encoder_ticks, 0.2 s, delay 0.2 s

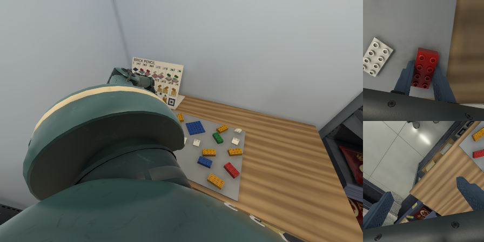R joints 112 35 -80 113 -64 103 -97, 346 -102 387, 0 0 -100, 0 100 0, 110. L joints 42 80 -83 35 122 -62 -31, 244 762 26, 1 0 -100, -40 92 0, 31. Torso joints 502. Base. Head 60 43. Camera 70 72 575, 36 63 -69, 87 -50 0
3323,2442,1140,3339,1324,3217,949,110,2525,2963,1102,2441,3434,1348,1696,31,502,0,0,2048,2732,2541

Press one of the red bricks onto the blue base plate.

3323,2443,1140,3340,1324,3217,950,110,2537,2993,1106,2486,3416,1344,1718,0,502,0,0,2048,2731,2541
